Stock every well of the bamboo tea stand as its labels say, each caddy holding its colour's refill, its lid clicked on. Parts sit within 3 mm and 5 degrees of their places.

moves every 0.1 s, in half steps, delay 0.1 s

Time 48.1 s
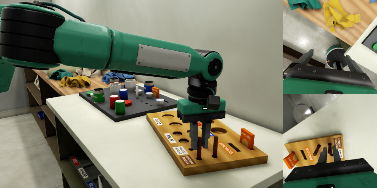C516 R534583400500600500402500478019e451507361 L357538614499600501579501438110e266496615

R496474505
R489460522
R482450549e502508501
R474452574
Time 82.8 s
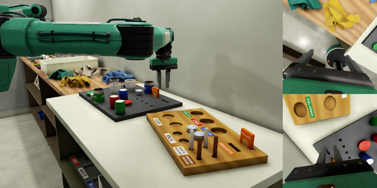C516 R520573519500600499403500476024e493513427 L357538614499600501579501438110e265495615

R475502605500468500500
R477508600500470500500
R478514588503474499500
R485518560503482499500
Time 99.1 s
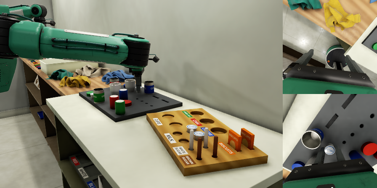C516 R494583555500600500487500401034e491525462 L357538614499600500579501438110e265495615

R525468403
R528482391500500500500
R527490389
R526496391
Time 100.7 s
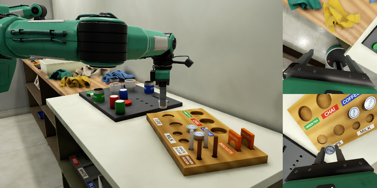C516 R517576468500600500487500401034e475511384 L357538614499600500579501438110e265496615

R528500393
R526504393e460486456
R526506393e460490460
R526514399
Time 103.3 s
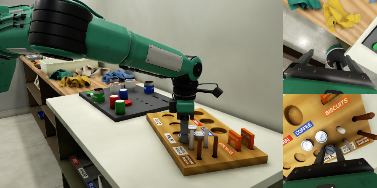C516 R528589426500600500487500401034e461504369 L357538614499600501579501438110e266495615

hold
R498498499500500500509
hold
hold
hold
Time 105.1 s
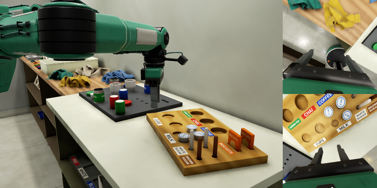C516 R507570454500600499481500402049e464506372 L357538614499600501579501438110e266496615

R430498589500504500500
R432498590500504500500
R432500590502506501500
R430498589502506501500
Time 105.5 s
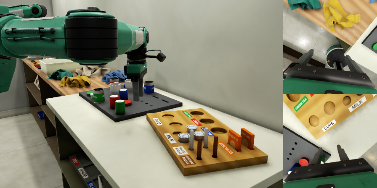C516 R492570473501600500477500403049e474510382 L357538614499600501579501438110e266496615

R430498589500506500500e554522587
R430498589500506500500
R432498590500506500500
R430498589502504501500
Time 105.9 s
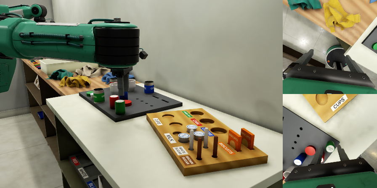C516 R478570493501600500472500404049e484514400 L357538614499600501579501438110e266496615

R430498589502504501500
R430498587502506501500
R432498588500506500500
R432500588500506500500e513516624
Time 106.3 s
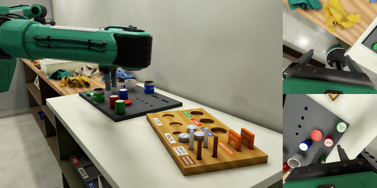C516 R463570512501600500469500405049e492520423 L357538614499600501579501438110e265495615

R432502590502506501500e505512623
R430504587502506501500
R430510587
R436518583500504500500
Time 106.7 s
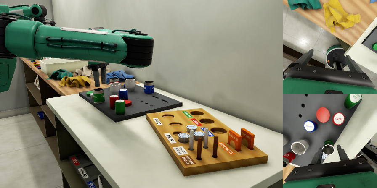C516 R448571531500600500464500407049e493523450 L357538614499600500579501438110e265495615

R450534564500504500500
R466546542502504501500
R484546518
R497536503
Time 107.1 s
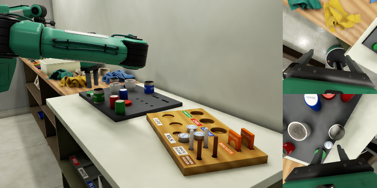C516 R437578545501600499462500408049e489528468 L357539614500600500579501438110e265495615

R501520498
hold
hold
hold
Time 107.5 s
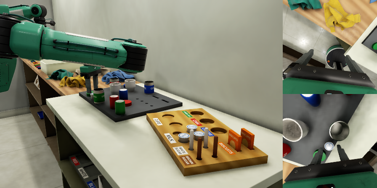C516 R437583546500600500462500408049e488531469 L357538614500600500579501438110e265495615

hold
hold
R501498496
R502500494
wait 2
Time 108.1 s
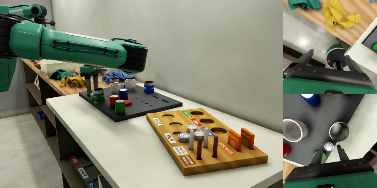C516 R437583546500600500462500408049e489531468 L357538614500600500579501438110e265495615

hold
R503506499500510500500
R504516501500518500500
R504524501
R503526499500504500500
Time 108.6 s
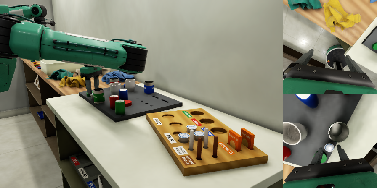C516 R438585546500600500456500410049e489532468 L357538614500600500579501438110e265495615

R501518498
R499508497
hold
hold
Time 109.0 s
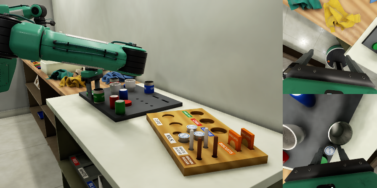C516 R438589546500600500454500411049e488534468 L357538614500600500579501438110e265495615

R501498498500500500482
hold
hold
hold
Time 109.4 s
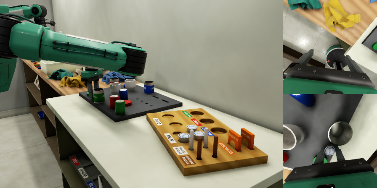C516 R438589546500600500454500411034e488534468 L357538614500600500579501438110e265495615

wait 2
R499484497
R499466497
R499440497
R501424496
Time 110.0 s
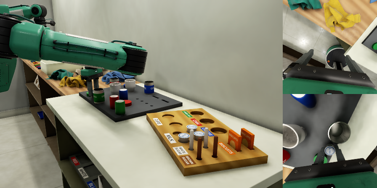C516 R438586546500600500454500411034e488532468 L357538614500600500579501438110e265495615

R507428490
R516446476
R536464453e518472443
R556476430
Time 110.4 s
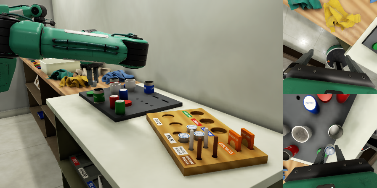C516 R440572544500600500454500411034e490526466 L357538614500600500579501438110e265495615

R566484416
R568492412
R569496415
R569498415
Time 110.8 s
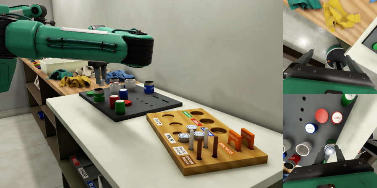C516 R453569528500600500454500411034e493522444 L357538614500600500579501438110e265495615

R569498415
R570498413
R567498414
R567500414
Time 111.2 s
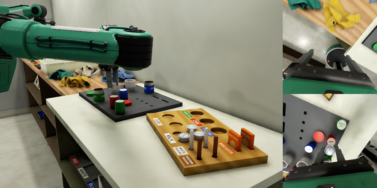C516 R468568510500600500454500411034e491519420 L357538614500600500579501438110e265496615

R567498414
R569498415
R569498415
R569498415
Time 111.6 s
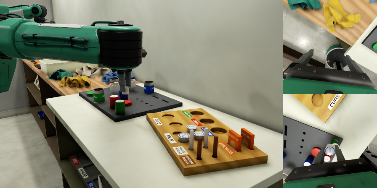C516 R483568492500600500454500411034e484515399 L357538614500600500579501438110e265496615

R567498414
R567498414
R569498415
R568498417
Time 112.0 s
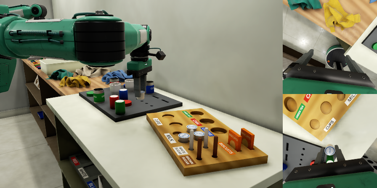C516 R498568474500600500454500411034e474510383 L357538614499600500579501438110e265496615

R566500416e470490461
R566506416
R566514416
R563526419
